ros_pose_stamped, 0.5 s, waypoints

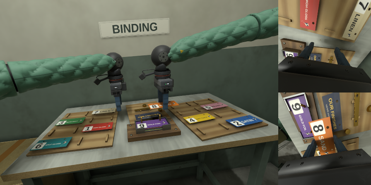R 678 -139 94, 0 0 -100, 98 -22 0, 55. L 799 35 81, -1 0 -100, 96 -28 -1, 69. Camera 201 148 331, 89 -33 -30, -37 -93 -7
right_pose: {position: {x: 0.6782, y: -0.1394, z: 0.0939}, orientation: {x: 0.781, y: 0.625, z: 0.000, w: 0.001}}
right_gripper: {position: 0.0554}
left_pose: {position: {x: 0.7992, y: 0.0352, z: 0.0810}, orientation: {x: -0.800, y: -0.600, z: 0.003, w: 0.001}}
left_gripper: {position: 0.0694}

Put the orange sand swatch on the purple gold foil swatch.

right_pose: {position: {x: 0.6389, y: -0.0644, z: 0.0868}, orientation: {x: 0.791, y: 0.612, z: -0.001, w: 0.003}}
right_gripper: {position: 0.0524}
left_pose: {position: {x: 0.8933, y: 0.0914, z: 0.0586}, orientation: {x: -0.802, y: -0.597, z: -0.001, w: -0.002}}
